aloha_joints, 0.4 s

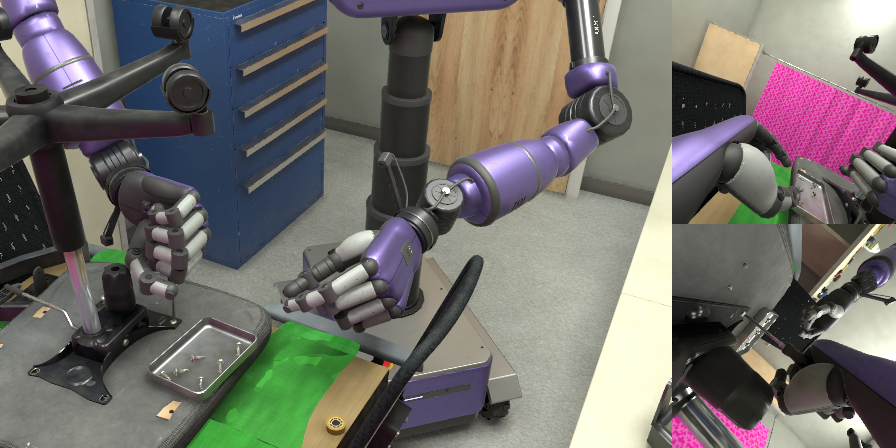R joints -2 91 -52 112 -91 -51 66, 641 -696 910, 93 -37 2, 37 92 -13, 0, tips 61 113 179, 36 74 111, 10 70 112, -17 66 102, -39 65 96. L joints 45 -4 -82 71 -24 -17 135, 657 -450 838, -8 -91 -41, -97 17 -19, 24, tips 26 -47 218, 36 -117 220, 4 -76 130, -17 -70 115, -37 -68 104. Torso joints 507. Camera 1647 -705 1605, -81 26 -52, 29 96 2
[0.793, -0.063, -1.427, 1.236, -0.426, -0.291, 2.362, 0.14, 0.026, -0.047, 0.218, 0.036, -0.117, 0.220, 0.004, -0.076, 0.130, -0.017, -0.070, 0.115, -0.037, -0.068, 0.104, -0.037, 1.588, -0.909, 1.959, -1.589, -0.884, 1.159, 0.00, 0.061, 0.113, 0.179, 0.036, 0.074, 0.111, 0.010, 0.070, 0.112, -0.017, 0.066, 0.102, -0.039, 0.065, 0.096, 0.507]

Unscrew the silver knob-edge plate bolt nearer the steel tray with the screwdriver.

[0.793, -0.063, -1.427, 1.236, -0.426, -0.291, 2.362, 0.14, 0.026, -0.047, 0.218, 0.034, -0.117, 0.220, 0.003, -0.077, 0.130, -0.017, -0.070, 0.115, -0.037, -0.068, 0.104, -0.037, 1.582, -0.909, 1.954, -1.593, -0.886, 1.153, 0.00, 0.061, 0.115, 0.178, 0.036, 0.073, 0.111, 0.010, 0.070, 0.112, -0.017, 0.066, 0.102, -0.038, 0.066, 0.095, 0.507]
